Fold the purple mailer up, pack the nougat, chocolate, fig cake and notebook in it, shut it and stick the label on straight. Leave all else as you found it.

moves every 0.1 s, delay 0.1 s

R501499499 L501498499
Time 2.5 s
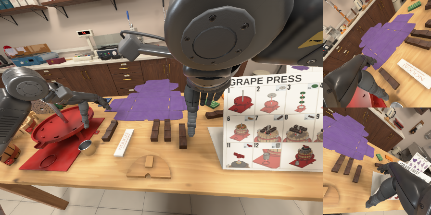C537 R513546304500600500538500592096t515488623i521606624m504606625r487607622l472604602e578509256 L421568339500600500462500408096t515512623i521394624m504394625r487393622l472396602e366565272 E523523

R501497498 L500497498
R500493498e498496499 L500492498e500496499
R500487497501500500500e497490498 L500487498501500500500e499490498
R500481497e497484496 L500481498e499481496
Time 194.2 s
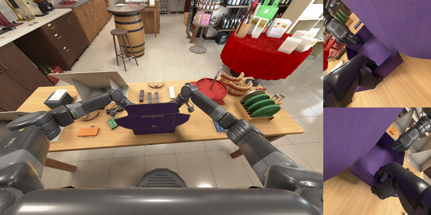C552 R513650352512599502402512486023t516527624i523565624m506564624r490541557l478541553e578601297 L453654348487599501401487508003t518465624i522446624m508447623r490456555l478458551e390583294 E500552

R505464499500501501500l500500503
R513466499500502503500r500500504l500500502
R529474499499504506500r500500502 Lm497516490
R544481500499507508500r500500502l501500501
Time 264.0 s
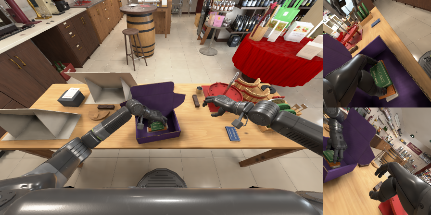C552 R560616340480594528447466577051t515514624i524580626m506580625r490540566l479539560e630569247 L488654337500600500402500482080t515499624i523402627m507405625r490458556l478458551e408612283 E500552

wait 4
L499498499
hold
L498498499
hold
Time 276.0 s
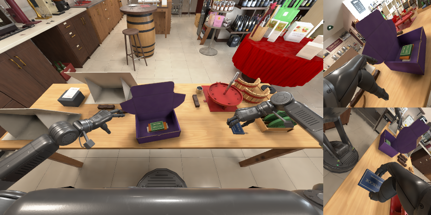C552 R599638329500600500400500502055t515512624i523582626m506582625r490543556l478542551e626578258 L433629327519594528446534423096t516512623i524395625m507394625r490460566l478461559e366586231 E500552

R439498505500497500500
R439498505500497500500
R440498505500497501500
R440499505500497501500
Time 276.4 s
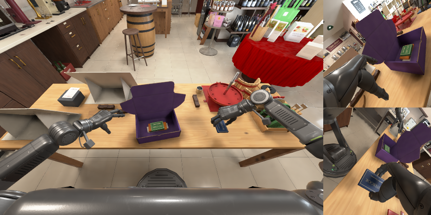C552 R578637330501600500400501498055t515512624i523582626m506582625r490543556l478542551e623583262 L433629327519594528446534423096t516512623i524395625m507394625r490460566l478461559e366586231 E500552

R441498505500497500500e481516524
R441498505500497500500e479515526
R440497505500497500500
R440498504500497501500
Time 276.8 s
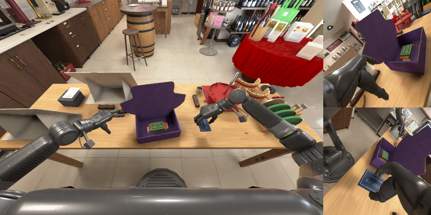C552 R551637332501600500400501493055t515512624i523582626m506582625r490543556l478542551e613592274 L433629327519594528446534423096t516512623i524395625m507394625r490460566l478461559e366587231 E500552

R441498504500497501500
R441498505500497500500
R441498505500497500500
R441498505501497500500
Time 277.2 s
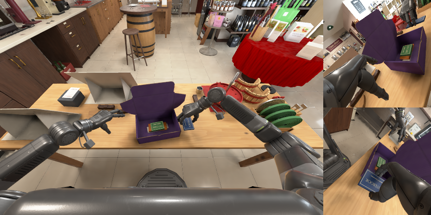C552 R527636334501600500401501489055t515512624i523582626m506582625r490543556l478542551e600598286 L433629327520594528446534423096t516512623i524395625m507394625r490460566l478460559e366586231 E500552

R441498504501497501500
R441498504501497501500
R441498504500497500500
R448503504500497500500
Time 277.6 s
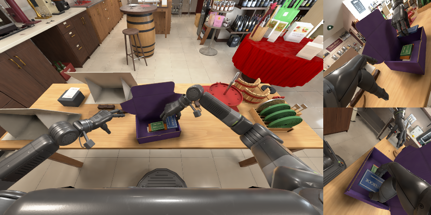C552 R503636336500600500401500485055t515512624i523582626m506582625r490543556l478542551e583601296 L433629327520594528446534423096t516512623i524395625m507394625r490460566l478461559e366586231 E500552

R459512503
R475523501501498501500
R489530500
R498528500
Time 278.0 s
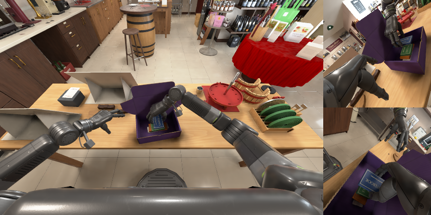C552 R489642337500600500402500481055t515512624i523582626m506582625r490543556l478542551e572603298 L433630327520594528446534423096t516512623i524395625m507394625r490460566l478461559e367587231 E500552

R501521500
R501513500
R501506500
R501501499500500500500
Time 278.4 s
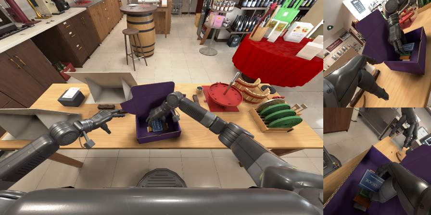C552 R488650337500600500402500481055t515512624i523582626m506582625r490543556l478542551e571606296 L433629327520594528446534423096t516512623i524395625m507394625r490460566l478461559e367587231 E500552

R501499499
hold
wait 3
R502499499
hold
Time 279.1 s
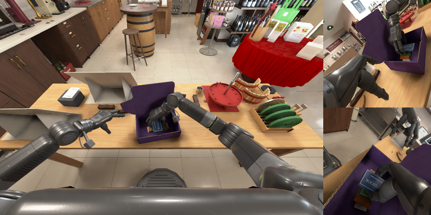C552 R488650337500600500402500481055t515512624i523582626m506582625r490543556l478542551e571606296 L433630327520594528446534423096t516512623i524395625m507394625r490460566l478461559e367587231 E500552

hold
hold
R501500500
R501502500
R501504499
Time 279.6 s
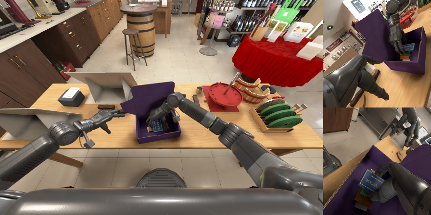C552 R489651337500600500402500481055t515512624i523582626m506582625r490543556l478542551e571606296 L433630327520594528446534423096t516512623i524395625m507394625r490460566l478461559e367587231 E500552

R501505499
R501505500
R501499500
hold
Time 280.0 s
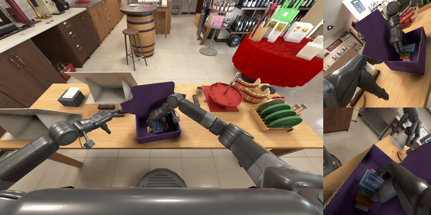C552 R488652337500600500402500481055t515512624i523582626m506582625r490543556l478542551e571606296 L433629327520594528446534423096t516512623i524395625m507394625r490460566l478461559e367587231 E500552

hold
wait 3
Rt500510500i500495500m500495500
Rt500504500i500498500m500498500
Rt500499500i500501500m500501500
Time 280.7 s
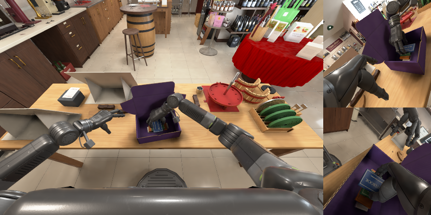C552 R489652337500600500402500481058t515510625i524583626m506583625r490543556l478542551e571606296 L433630327520594528446534423096t516512623i524395625m507394625r490460566l478461559e367587231 E500552

hold
Rt500499500i500502500m500502500
Rt500498500i500503500m500503500
Rt500495500i500505500m500506500r500499501l500500501
Rt500494500i500505500m500507500r500498504l500499503
Rt500496500m500507500r500499503l501497504
Ri500502500m500505500r500499506l500499504
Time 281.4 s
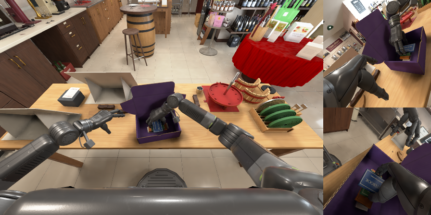C552 R489652337500600500402500481068t515505625i524588626m506589625r490542557l478541552e571606296 L433630327520594528446534423096t516512623i524395625m507394625r490460566l478461559e367587231 E500552

Rm500499500l500500502
Rl500500502
Rr500500502
Rr500500502l501500502
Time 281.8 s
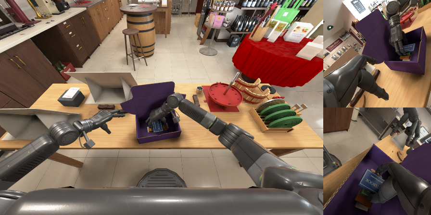C552 R489652337500600500402500481072t515504625i524590626m506591625r490541563l478540556e571606296 L433630327520594528446534423096t516512623i524395625m507394625r490460566l478460559e367587231 E500552

R501498500r500500502
R501492500l500500502
R501484500r500499501
R502472500
R502463500l501500501
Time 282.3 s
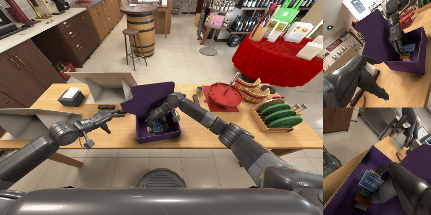C552 R489648337500600500402500481071t515504625i524590626m506590625r490540566l478539559e572604297 L433630327520594528446534423096t516512623i524395625m507394625r490460566l478461559e367587231 E500552

R502465501
R501475500499501500500
R501488499
R501495499
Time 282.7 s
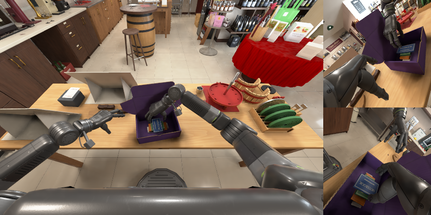C552 R489636337500600500402500482071t515504625i524590626m506590625r490540566l479539559e573601300 L433630327520594528446534423096t516512623i524395625m507394625r490460566l478461559e367587231 E500552

hold
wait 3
Li499499500m499500500r500500504l501501501
Li498499500r499499523l502504511
Lt500501500m498499500r497476549l500493536
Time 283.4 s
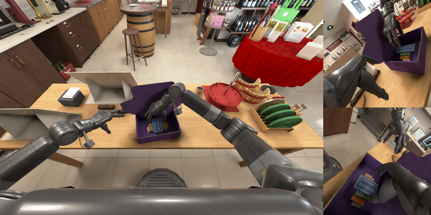C552 R489636337500600500402500482071t515504625i524590626m506590625r490540566l479539559e573601300 L433630327520594528446534423096t516512623i524395625m506394625r490460567l479461560e367587231 E500552

Li498499500r496444549l495462546
Lr499442529l491434528
Lr500460506l494449508
Lr501482499l498472494
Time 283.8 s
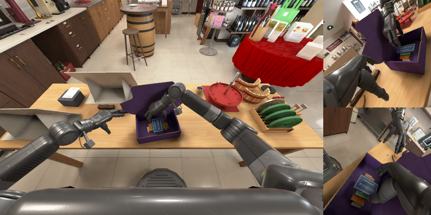C552 R489636337500600500402500482071t515504625i524590626m506590625r490540566l479539559e573601300 L433630327520594528446534423096t516512623i521394624m504394625r487406623l473412609e367587231 E500552

Lr500491499l500490495
Ri500501500 Ll500495497
Rt500497500i499504500m500502500r500500503l500499501
Rt500491500i499510500m499507500r499499521l501496511
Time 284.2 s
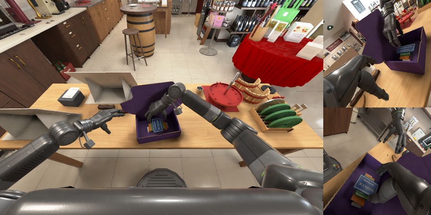C552 R489636337500600500402500482072t515503625i524590626m506590625r490540566l479539559e573601300 L433629327520594528446534423096t516512623i521394624m504394625r488393622l472397603e367586231 E500552

Rt500487499i498513499m498513500r497522548l499507536
Rt500488498i498508499m498513500r496551551l495538547
Ri499505499m499509500r498563530l491565528
Rr500545507l494555505
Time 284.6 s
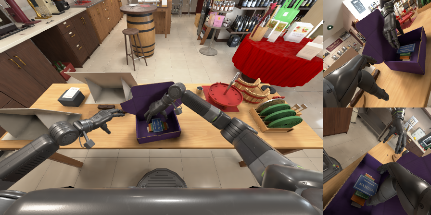C552 R489636337500600500402500482096t515491624i522603625m505603625r488560615l478547598e573601300 L433630327520594528446534423096t516512623i521394624m504394625r488393622l473398604e367586231 E500552

Rr501520498l499524496
Rr500507498l501507497
Rr500503499l500504498
R501498500t500509502i500494501m500497500r500498500l500499501 Lt499493501i500507501m500503500r500503500l500503502
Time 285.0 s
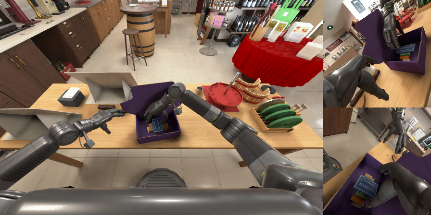C552 R489636337500600500402500482096t515488623i521606624m504606626r487606622l473600604e573601300 L433630327520594528446534423096t516512623i521394624m504394625r488393622l473398604e367587231 E500552

R501490500t500514502i500489501m500492500r500492500l500494503 L501498499498498498500t499487501i500513501m500508500r500508500l500508504
R501479500t500516501i500486501m500489500r500488500l500491504 L501496499496495496500t500485501i500515501m500512500r500511500l500510505
R503468500500501501500t500512500i500488500m500489500r500488500l500492504 L502493499494491493500t500487500i500513500m500512500r500511499l500510504
R507463501499504501500t500510500i500489500m500488500r500488500l500491502 L502492499492488491500t500487500i500512500m500512500r500511500l500510502
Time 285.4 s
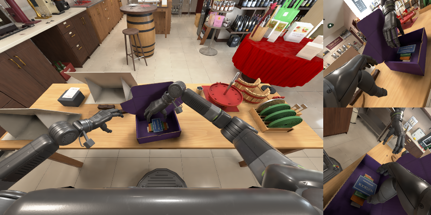C552 R489630337500600500402500482076t515503625i521592626m504597625r487596622l472594607e573599301 L433629326522594526451533420076t515498624i521409625m504404625r488403622l472408608e368589230 E500552

R513470501496509502500t500512500i500489500m500488500r500488500l500489501 L502491498490486489500t500486500i500512500m500512500r500511500l500512501
R519482503494514504500t500515500i500489500m500488500r500488500l500489500 L502491498490486489500t500486500i500512500m500512500r500512500l500511500
R524494503493517505500t500511500i500488500m500488500r500488500l500493499 L502491498490486489500t500490500i500506500m499512500r500512500l500509499
R526498503493519505500t500502500i500495500m500488500r500490500 L502491498490486489500t500498500i500505500m499511500r500512500l500503500
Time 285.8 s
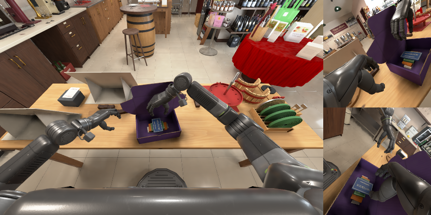C552 R494620338496600495400495496046t515518625i521578626m504582626r487581622l473580609e580598299 L434626325532593518472528408045t515482624i521424625m504419625r488418622l472422610e372595228 E500552

R526498503493519504500t500502500i500496500m500495500r500495500l500495500 L502491498490486489500t500498500i500503500m500505500r500505500l500502500
R526498503493519504500t500499500m499500500r500497500 L502490498490486489500t500501500i500501500m501500500r500504500
R525499503493519505500t500505499i500495499m500500499 L501491498490486489500t501491498i500504499m500501499
R525499503493519505500t500501500i500499500m500497500 L501491498490486489500t500499500i500501500m500502500
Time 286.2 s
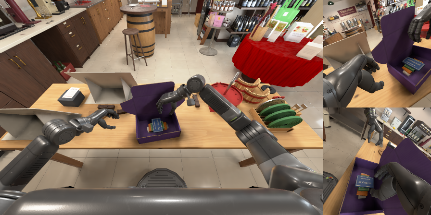C552 R504620339487598487403490523038t515521625i521572626m504575626r487573622l472575609e589600292 L435622325543589513494517402038t515479624i521427625m504426625r488427622l472425609e375600227 E500552

R526499503493519505500t500503500i500498500m500498500 L502492498490486489500t500495500i500503500m500502500
R526499504493519505500t500499500i500502500m500498500 L502492498491487490500t501489498i500507499m500504500
R526499503493519505500 L502494499493490492500t500502500i500499500m500501500
R525499503493519504500 L501495499495494495500
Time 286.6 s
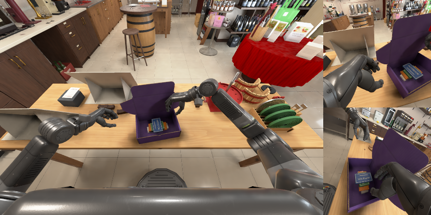C552 R513620340476595483414487549034t515523624i521571625m504572625r487572622l472574609e598601284 L435619324554583511514503401023t516470623i521433625m504430625r488428622l472425609e378604228 E500552

R525499503493519504500
R525499503493519505500
R526499503493519505500 L501500500500500500500
R526499503493519505500
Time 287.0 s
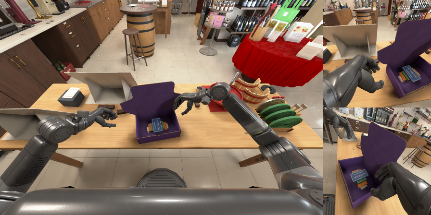C552 R522619341466592481429488569035t515522624i521572625m504572625r487572622l472574609e603601278 L435618324556582510518500402033t515477624i521429625m504429625r488428622l472425609e378604228 E500552

R525499502493519505500
R525499502493519505500 L500499500
R525499502493519504500
R525499503493519504500
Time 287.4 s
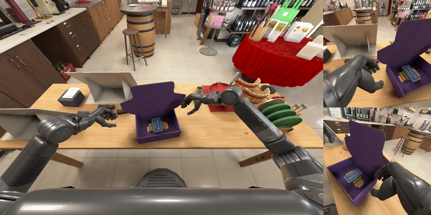C552 R531619342455588483450491586035t515522624i521572625m504572625r487572622l472574609e610600269 L435618324556582510518500402034t515478624i521428625m504429625r488428622l472425609e378604228 E500552

R524499503493518504500
R523499502494517505500
R517499501495513504500
R511500501497509502500
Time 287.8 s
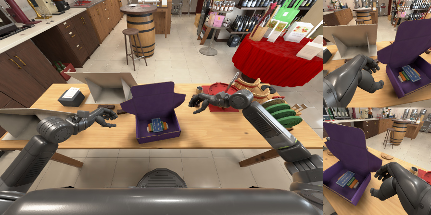C552 R542618344445583488476498597035t515522624i521572625m504572625r487572622l472574609e615597261 L435618324556582510518500402034t515478624i521428625m504429625r488428622l472425609e378604228 E500552

R505500501
hold
hold
hold
hold
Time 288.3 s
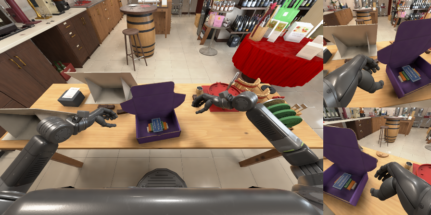C552 R543618344444582490482500598035t515522624i521572625m504572625r487572622l472574609e616597260 L435618324556582510518500402034t515478624i521428625m504429625r488428622l472425609e378604228 E500552

hold
R499500501 L501500501
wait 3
R499500509499501503500t500502500i500498500m500498500r500497500l500497500 L498500510501498497500t500498500i500502500m500502500r500503500l500502500
R497500521499503507500i500499500m500499500r500496500l500496500 L495500521502497493500t500497500m500501500r500504500l500504500
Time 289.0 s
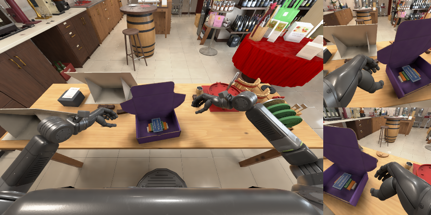C552 R543618344443582490482500598035t515522624i521572625m504571625r487572622l472574609e615598261 L436618324556582510518500402034t515478624i521429625m504429625r488428622l472426609e378605229 E500552

R495500538498505512500t500506499i500497500m500499500 L490500536503495488500t501483496i500508498m500504499l500504500
R492501548498506515500t500503500i500497500m500497500 L488500546503493485500t500498500i500503500m500502500
R487501546498506515500t500503500i500499500m500499500 L494501547504493486500t501490498i500506499m500504499
R482501535498505512500t500499500i500499500m500499500 L504501540503495488500t499506502i500498501m500500501
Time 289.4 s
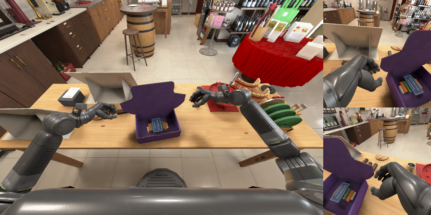C552 R541618357432573491487500599028t515526624i521569625m504570625r487568622l472570609e609602268 L433618337566573517524500403019t516468622i521434624m504432625r488431622l472430609e381608234 E500552

R475500518499504507500t500502500i500499500 L517500526502497493500t500496500i500502500m500501500
R469499503t500506499i500496500m500498500 L528498514501498497500t499507502i500497501m500499501
R465499494t500501500i499500500m500499500 L535498507
R466498493t500498500i500501500 L535498505
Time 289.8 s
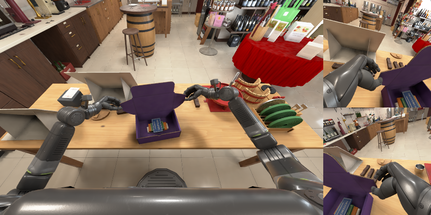C552 R531618366424564493492501600024t515528624i521567625m504568625r487568622l472570609e600606274 L438618348573564522529500404019t515469624i521435625m504433625r488432622l472430609e388614243 E500552

R472498494i500501500 L528499505t500502500
R480499496t500498501 L520499504
R490499498 L511499502
R496499499
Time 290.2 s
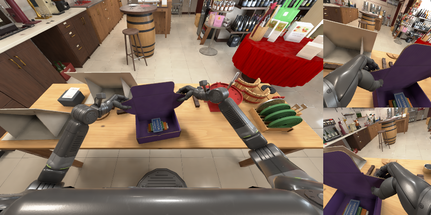C552 R520618364424564494493500600026t515527624i521567625m504568625r487568622l472570609e595609276 L450618351573564522529500404026t515474624i521433625m504432626r488432622l472430609e395619249 E500552

R500499499
hold
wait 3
R501499499 L500500498
hold
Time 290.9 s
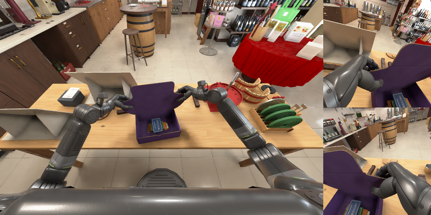C552 R519618364424565494492500600026t515526625i521567625m504568625r487568622l472570609e595609276 L451618351573564522529500404026t515474624i521433625m504432626r488432622l472430609e395619249 E500552

hold
hold
R500499499t500504500i500498500m500498500r500497500l500497500 Lt500497500i500503500m500503500r500503500l500503500
Rt500506500i500496500m500495500r500495500l500495500 Lt500495500i500505500m500505500r500505500l500505500
Rt500506500i500496500r500495500l500495500 Lt500495500i500505500m500506500r500505500l500505500
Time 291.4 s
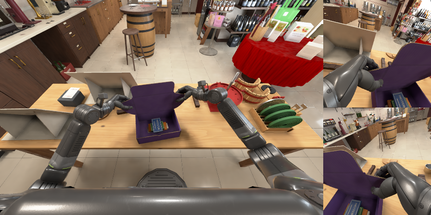C552 R519618363424565494492500600025t515527625i521567625m504567625r487568622l472570609e595609276 L451618351573564522529500404025t515473624i521433625m504433626r488432622l472431609e395619249 E500552

Rt500505500i500496500m500495500r500495500l500495500 Lt500496500i500505500m500506500r500505500l500506500
Rt500505500i500496500m500495500r500495500l500495500 Lt500496500i500505500m500506500r500505500l500506500
Rt500505500i500496500m500495500r500495500l500495500 Lt500496500i500505500m500506500r500506500l500506500
Rt500505500i500495500m500495500r500495500l500494500 Lt500496500i500505500m500506500r500506500l500506500
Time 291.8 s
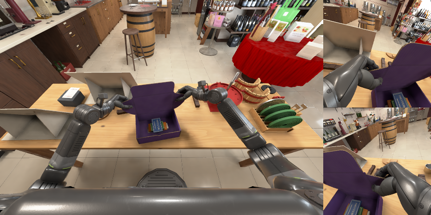C552 R519618363424565494492500600010t515535625i521561625m504560625r487560622l472562609e595609276 L451618351573564522529500404010t515467624i521441626m504442626r488440622l472439609e395619249 E500552

Rt500505500i500495500m500495500r500495500l500494500 Lt500496500i500505500m500506500r500506500l501506500
Rt500506500i500495500m500495500r500495500l501494500 Lt500495500i500506500m500505500r500506500l501505500
Rt500501499i500495500m500495500r500494500l501499500 Lt500495500i500505500m500501499
Ri500495500m500498500r500499500 Lt500496499i500502499m500502499r500502499l500505500
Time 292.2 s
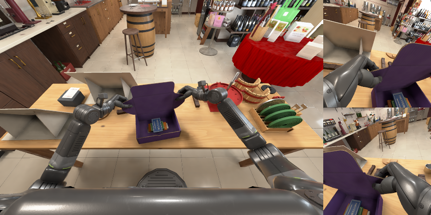C552 R519618363424565494492500600001t515538626i521555625m504554626r487555622l472555610e595609276 L451618351573564523529500404001t515463625i521447626m504447626r487447622l472446610e395619249 E500552

Rt500509497i500498499m500499499r500498499l500499499 Lt501488495i500505497m500504497r500503499
Rt501518494i499496497m500498498r501497499 Lt502480492i499508496m500507497r500503498l501502499
Rt502525491i499492496m500495497r501497499 Lt502479491i499509496l501502499
Ri499490496m500494497r501496498 Lt502479491i499510495m501507497r501503499
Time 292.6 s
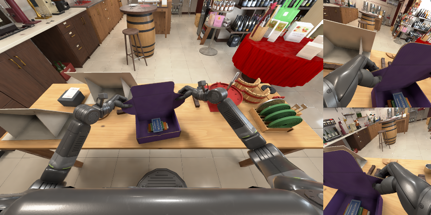C552 R519618363424565494492500600000t515540625i521554625m504554625r487554622l472555609e595609276 L451618351573564522529500404000t515461624i521448625m504448625r487448622l472449609e395619249 E500552

Rr501495498 Li500511496r501502499l500501500
Ri500489495m501493497 Lt502480492
Rr500496498
Ri499489495 L500498499
hold
